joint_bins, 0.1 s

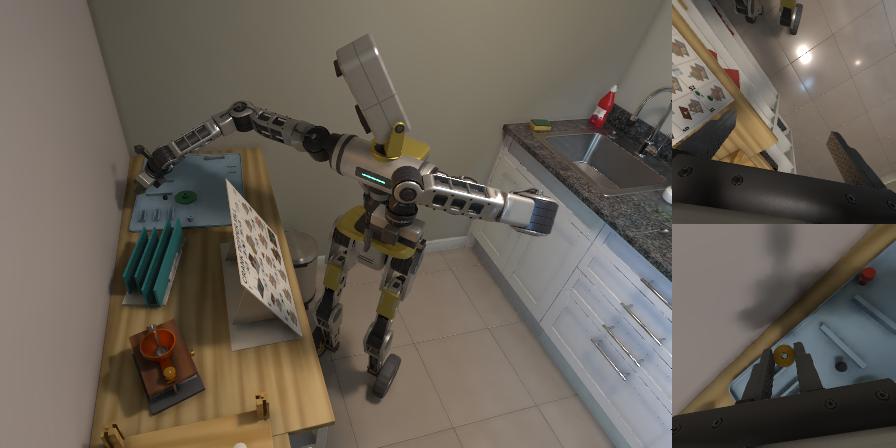R joints 50 92 -70 71 -120 55 73, 333 -769 102, 13 -60 -79, -98 -21 0, 25. L joints 131 45 -101 108 -57 98 -117, 365 172 343, 0 0 -100, 0 100 0, 110. Torso joints 479. Base. Camera 1064 369 1047, -68 -34 -66, -51 86 8

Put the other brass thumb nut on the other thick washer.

130 130 132 136 126 137 131 50 128 128 128 128 128 128 128 255 128 128 128 128
